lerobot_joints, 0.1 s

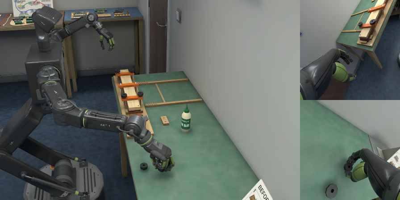R joints 91 79 -93 54 92 -51 -1, 484 -693 38, 0 0 -100, 92 -40 0, 24, tips 15 28 124, 24 67 125, 6 66 125, -10 40 61, -21 39 55. L joints 146 98 -119 107 105 -83 -22, 369 436 152, 0 1 -100, -82 58 0, 37, tips 15 -21 124, 23 -73 125, 6 -73 125, -10 -40 66, -22 -39 60. Torso joints 336. Base. Camera 235 -1685 916, 17 86 -48, 98 -20 0
{"right_j1.pos": 90.7, "right_j2.pos": 78.5, "right_j3.pos": -93.2, "right_j4.pos": 54.4, "right_j5.pos": 92.2, "right_j6.pos": -50.9, "right_j7.pos": -1.2, "right_grip.pos": 25, "right_thumb_x.pos": 15.3, "right_thumb_y.pos": 28.2, "right_thumb_z.pos": 123.8, "right_index_x.pos": 23.6, "right_index_y.pos": 67.4, "right_index_z.pos": 125.5, "right_middle_x.pos": 6.3, "right_middle_y.pos": 66.4, "right_middle_z.pos": 124.6, "right_ring_x.pos": -9.7, "right_ring_y.pos": 39.8, "right_ring_z.pos": 60.6, "right_little_x.pos": -20.6, "right_little_y.pos": 39.1, "right_little_z.pos": 54.7, "left_j1.pos": 145.5, "left_j2.pos": 98.3, "left_j3.pos": -119.1, "left_j4.pos": 106.6, "left_j5.pos": 105.1, "left_j6.pos": -82.9, "left_j7.pos": -22.1, "left_grip.pos": 39, "left_thumb_x.pos": 15.3, "left_thumb_y.pos": -20.7, "left_thumb_z.pos": 124.5, "left_index_x.pos": 23.4, "left_index_y.pos": -72.6, "left_index_z.pos": 125.3, "left_middle_x.pos": 6.1, "left_middle_y.pos": -73.0, "left_middle_z.pos": 125.0, "left_ring_x.pos": -9.7, "left_ring_y.pos": -40.2, "left_ring_z.pos": 65.9, "left_little_x.pos": -21.7, "left_little_y.pos": -39.0, "left_little_z.pos": 59.9, "t1.pos": 336.0, "forward.pos": 0.0, "left.pos": 0.0, "turn_left.pos": 0.0}

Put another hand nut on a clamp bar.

{"right_j1.pos": 96.0, "right_j2.pos": 78.7, "right_j3.pos": -90.0, "right_j4.pos": 55.0, "right_j5.pos": 87.9, "right_j6.pos": -58.2, "right_j7.pos": -0.9, "right_grip.pos": 9, "right_thumb_x.pos": 17.4, "right_thumb_y.pos": 54.4, "right_thumb_z.pos": 114.6, "right_index_x.pos": 21.6, "right_index_y.pos": 52.2, "right_index_z.pos": 121.1, "right_middle_x.pos": 5.9, "right_middle_y.pos": 53.3, "right_middle_z.pos": 119.6, "right_ring_x.pos": -9.7, "right_ring_y.pos": 39.9, "right_ring_z.pos": 58.5, "right_little_x.pos": -20.7, "right_little_y.pos": 39.6, "right_little_z.pos": 52.7, "left_j1.pos": 145.5, "left_j2.pos": 98.3, "left_j3.pos": -119.1, "left_j4.pos": 106.6, "left_j5.pos": 105.1, "left_j6.pos": -82.9, "left_j7.pos": -22.1, "left_grip.pos": 38, "left_thumb_x.pos": 15.3, "left_thumb_y.pos": -20.8, "left_thumb_z.pos": 124.5, "left_index_x.pos": 23.4, "left_index_y.pos": -72.7, "left_index_z.pos": 125.3, "left_middle_x.pos": 6.2, "left_middle_y.pos": -73.0, "left_middle_z.pos": 125.0, "left_ring_x.pos": -9.7, "left_ring_y.pos": -40.2, "left_ring_z.pos": 66.0, "left_little_x.pos": -21.4, "left_little_y.pos": -39.2, "left_little_z.pos": 59.8, "t1.pos": 336.1, "forward.pos": 0.0, "left.pos": 0.1, "turn_left.pos": 0.0}
